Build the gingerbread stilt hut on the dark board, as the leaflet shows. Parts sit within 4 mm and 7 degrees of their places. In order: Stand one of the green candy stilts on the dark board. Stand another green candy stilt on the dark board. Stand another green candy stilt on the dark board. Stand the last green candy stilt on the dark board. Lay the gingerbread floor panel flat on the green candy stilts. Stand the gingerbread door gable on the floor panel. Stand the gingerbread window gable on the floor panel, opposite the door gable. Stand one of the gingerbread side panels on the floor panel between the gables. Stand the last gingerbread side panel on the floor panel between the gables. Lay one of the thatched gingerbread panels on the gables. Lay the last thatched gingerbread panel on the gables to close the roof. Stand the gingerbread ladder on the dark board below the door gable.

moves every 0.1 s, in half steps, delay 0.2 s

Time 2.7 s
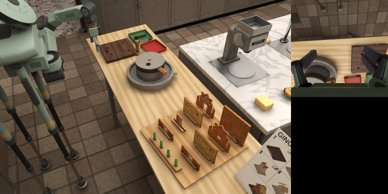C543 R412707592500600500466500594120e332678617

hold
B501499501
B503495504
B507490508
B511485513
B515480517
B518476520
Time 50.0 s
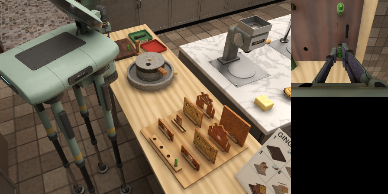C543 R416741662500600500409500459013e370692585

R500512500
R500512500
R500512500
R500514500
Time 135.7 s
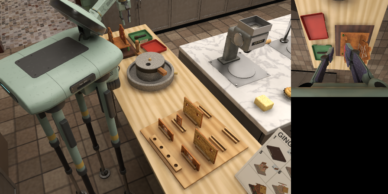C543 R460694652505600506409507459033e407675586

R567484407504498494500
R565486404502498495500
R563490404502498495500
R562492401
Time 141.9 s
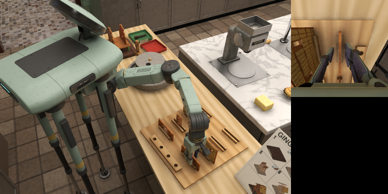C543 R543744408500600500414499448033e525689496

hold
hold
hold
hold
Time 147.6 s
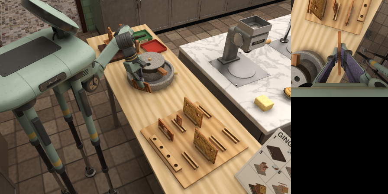C543 R486703494527595487433509426006e459683583

R483482560494488496500e435516543
R480480576493486494500e405514552
R475476589493482494500e373508554
R470474600493480494500e357510547
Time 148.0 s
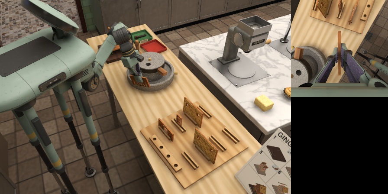C543 R483700503531594485438508422006e446683591

R472476603494480496500e356514533
R472478605496480495500e355514520
R472478603497480497500e362514509
R470478604497480497500e369508493
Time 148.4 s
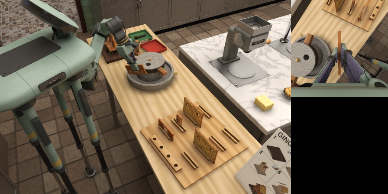C543 R477695523537592485449506414006e418686600

R472480605499480498500e376504484
R471482606500480500500e385500476
R471484606500480500500e395494468
R471484606501480502500e415494469
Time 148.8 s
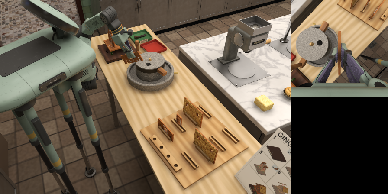C543 R470690548542590489464505407006e384688598

R471486606499480503500e426488465
R471488606500480504500e437486466
R471490606501478504500e442476461
R471492606502478506500e460478468
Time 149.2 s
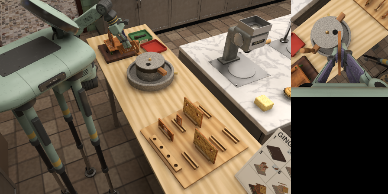C543 R465688567542591493476504403006e371687593

R471492608500480506500e477486481
R470494610501480508500e493494494
R471496608501480508500e500488496
R471498606502480510500e495466483
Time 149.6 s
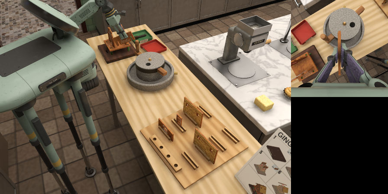C543 R458686590539592498490502401006e362684587

R471498606500480511500e502460482
R469500609501478513500
R472504610499480513500
R473508607499480513500
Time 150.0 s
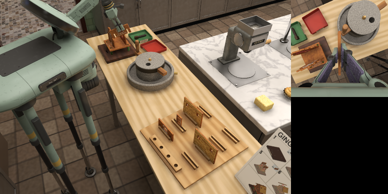C543 R451685612533594503504501400006e362679584

R472508605500480515500
R472510605500480515500
R474516605498482518500
R474522605497482519500
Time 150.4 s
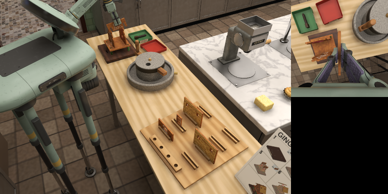C543 R444686635523597504519500402006e369675587

R474526603497482519500
R479532594497482519500
R481538583496484517500
R488544563497488514500
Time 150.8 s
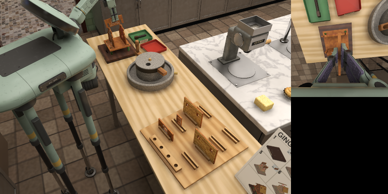C543 R437691659509600502533499406006e388673593

R493546543500494511500
R500540522500498506500
R503532507
R504518500
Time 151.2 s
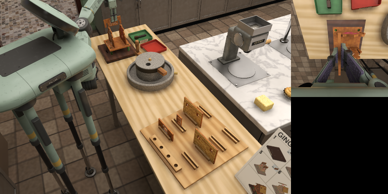C543 R434699670501600500540500408006e397675596

hold
R502500499
hold
hold
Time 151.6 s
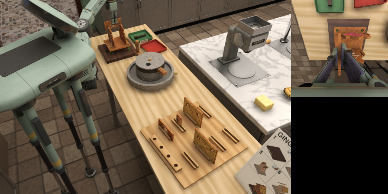C543 R434703671500600500540500408006e397677597

R503502501
R503506501
R503510501
R501512502
R500520500
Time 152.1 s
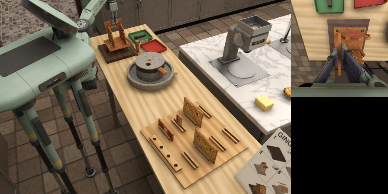C543 R434704671500600500540500408006e396678597

R499530498
R499536498
R502534499
R502528499
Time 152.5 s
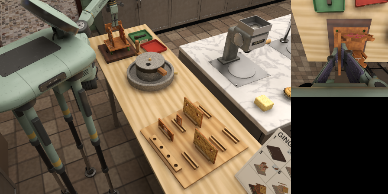C543 R434709671500600500540500408006e394680598

R502522499
R500518500
R500518500
R498520501
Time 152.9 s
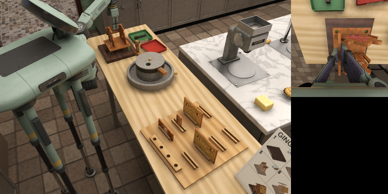C543 R435715671500600500540500408006e391683598

R498520501
R500520500
R500518500
R501520502
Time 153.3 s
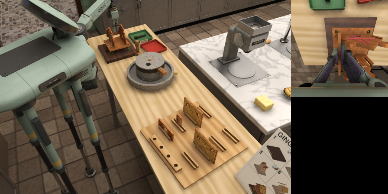C543 R434719671500600500540500408006e389685598

R499524503
R500526500
R500526500
R500522500
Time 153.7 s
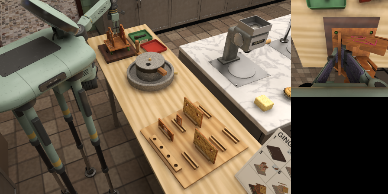C543 R434723672500600500540500408006e387687599

R500516500
R500510500
hold
R500502500
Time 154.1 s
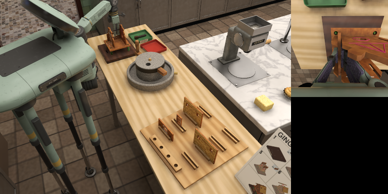C543 R434727672500600500540500408006e386689599

hold
R500502500500500500527
hold
hold
hold
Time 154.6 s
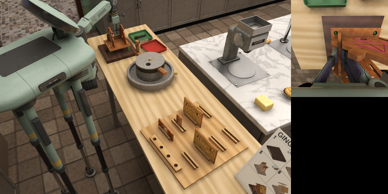C543 R434728672500600500540500408013e385690599

hold
hold
hold
hold
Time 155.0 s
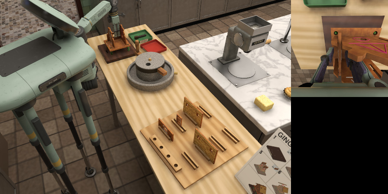C543 R434728672500600500540500408033e385690599

hold
hold
R500484500
R499466498
R502448495
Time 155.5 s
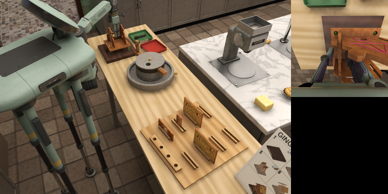C543 R434728672500600500540500408033e385690599

R505440485500504500500
R512448454499510498500
R521462423501516497500
R526474402501520497500
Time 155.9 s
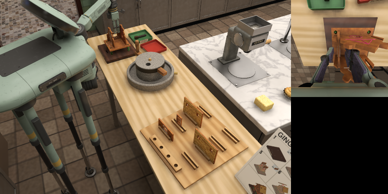C543 R435718670500600500539500408033e388685598

R530482396499520498500
R534486390497522499500
R535488387497522499500
R532488391497522499500
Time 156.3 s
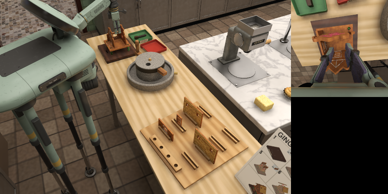C543 R440712652502600501527501404033e377682594

R534490390497522499500
R535492392497522499500
R537494391497522499500
R537494391497522499500
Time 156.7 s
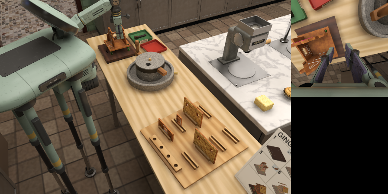C543 R447710629502600501511501401033e371680590

R538494393497522499500
R539494390497522499500
R540494388497520499500
R539494390497520499500
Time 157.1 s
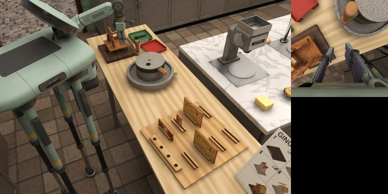C543 R455708607503600501495501400033e370678589

R538496393497522499500
R541498390497522499500
R541496390497522499500
R541496391497520499500
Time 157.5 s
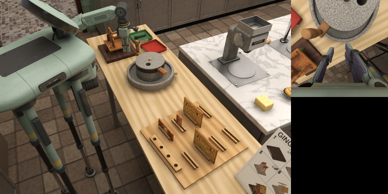C543 R463707584503600500480500402033e376675590

R541498391497520499500e565476507
R541500391499520498500e586494518
R541500390500522500500e600500519
R541500391498522501500e614506516
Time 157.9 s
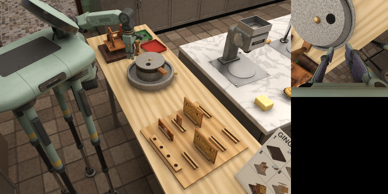C543 R471706562503600499466500406033e387669591

R541500391498520501500e615498504
R541500396497518499500e619504496
R542502393499520498500e621500485
R542504393500520500500e628506476
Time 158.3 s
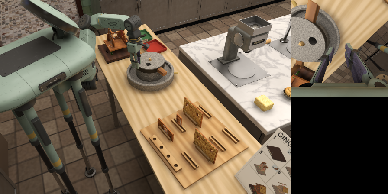C543 R480706539502600499452500412033e410669594

R542504393500520500500e625502464
R542504393498518501500e626510455
R541506396498518501500e614504445
R543508395500518500500e613510437
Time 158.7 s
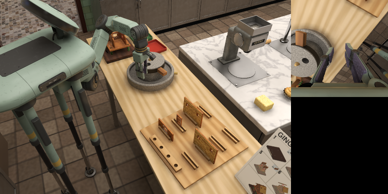C543 R489707517502600499440500420033e436669589

R543510395499518498500e607514428
R543514395500518500500e594510422
R543516397500518500500
R545518394500518500500
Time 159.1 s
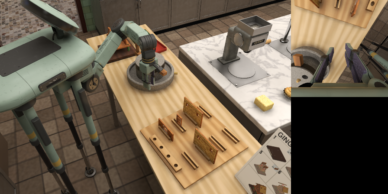C543 R498708495501600499430500428033e460671575

R543522397499518498500
R544528399499518498500
R543534402499516498500
R540542411500514500500
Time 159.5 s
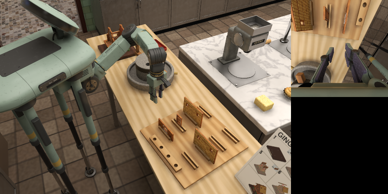C543 R506712474500600500422500438033e476670557

R535550426500510500500
R527554449499508498500
R518554469
R510544487
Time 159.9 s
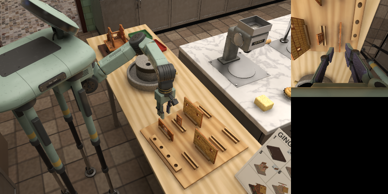C543 R514721455499600501416500446033e486674539

R503536497
R500520500
hold
hold
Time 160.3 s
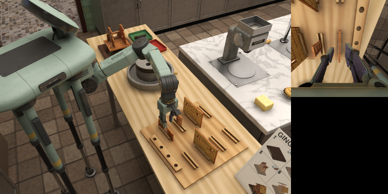C543 R517730450500600500415500448033e489678536

hold
hold
R503514501
R503532501
R500546500499502503500
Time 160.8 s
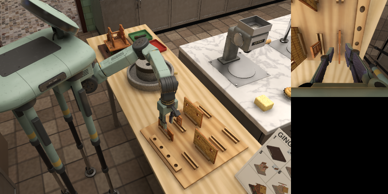C543 R517731450501600500415500448033e489678536

R500550500
R500544500500500500500
R500534500
R500518500
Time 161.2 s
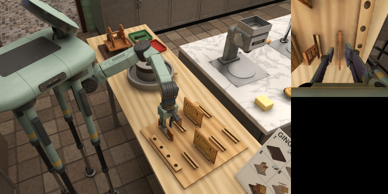C543 R517741450499600500414499448033e490682537

hold
hold
R500498500500500500467
hold
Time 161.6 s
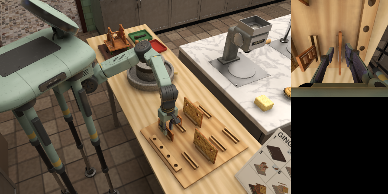C543 R517744450500600500415500448033e491684537

hold
hold
hold
hold
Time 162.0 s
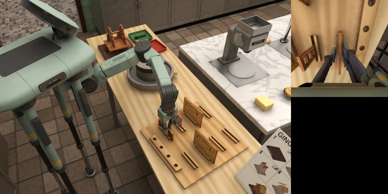C543 R517744450500600500414500448015e491684537

hold
hold
hold
hold
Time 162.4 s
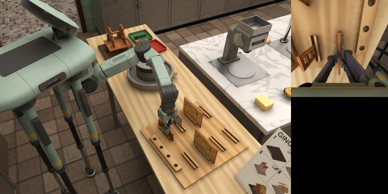C543 R517744450500600500415500448006e491684537

R500484500
R498468501
R492454512
R482450526499498498500
R468446549499494498500
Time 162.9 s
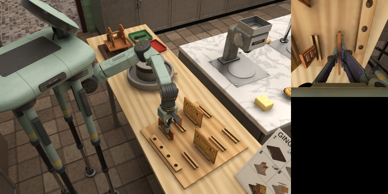C543 R517740450500600500414500448006e490683537

R455448567499492498500e473494569
R448450581499490498500e472514582
R447454585497490499500
R444456588497488499500
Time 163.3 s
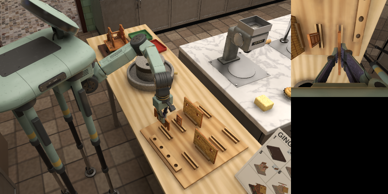C543 R509728461502600499417501445006e484679551

R443458591499486498500
R444462593499486498500
R446464592498484501500e431504581
R445466597497484499500e414500583
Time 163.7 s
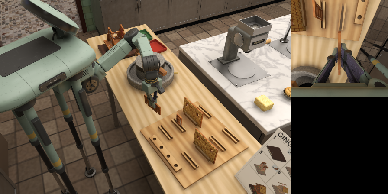C543 R499720478505600497421502438006e474678565

R445468597497482499500e405498580
R446470598497482499500
R450472597498482501500
R451476599498482501500e393520561
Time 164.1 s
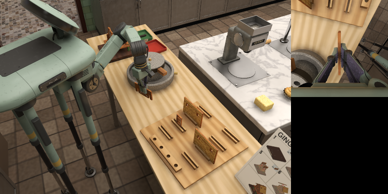C543 R488713497507600495429502430006e457678582

R451476599497480499500e368506554
R451478601497478499500e353498542
R453478600497478499500e348496527
R454480602497478499500e346498513
